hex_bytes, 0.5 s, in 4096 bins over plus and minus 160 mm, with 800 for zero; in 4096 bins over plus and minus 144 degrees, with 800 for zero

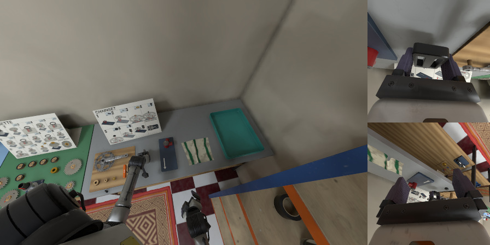R 32 820 3, -12 88 46, -53 33 -78, 94. L -283 893 266, -8 91 40, -98 0 -21, 61. Base. Head 35 57. Camera 950, 0 84 54, 100 0 0

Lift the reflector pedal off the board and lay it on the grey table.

8008008008008008000008297FD879800800800749800800800800800
